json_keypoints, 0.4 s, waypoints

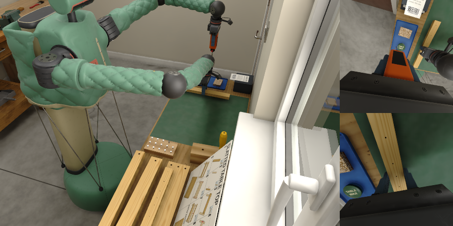R 666 346 28, 0 0 -100, -2 -100 0, 37. L 662 539 270, 0 -1 -100, 1 -100 1, 42. Base. Camera 904 -1049 1009, -24 73 -64, 95 32 0
{"right": {"points": [666.3, 346.5, 148.2, 666.4, 374.6, 28.1, 665.5, 317.4, 28.3]}, "left": {"points": [662.2, 539.8, 390.3, 662.3, 508.2, 270.5, 661.8, 570.1, 270.2]}, "base": [0.0, 0.0, 0.000]}

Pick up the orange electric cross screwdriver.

{"right": {"points": [666.5, 346.8, 134.9, 666.2, 356.5, 14.8, 666.2, 336.2, 14.9]}, "left": {"points": [662.3, 539.4, 391.5, 662.3, 512.7, 271.7, 661.9, 564.8, 271.4]}}
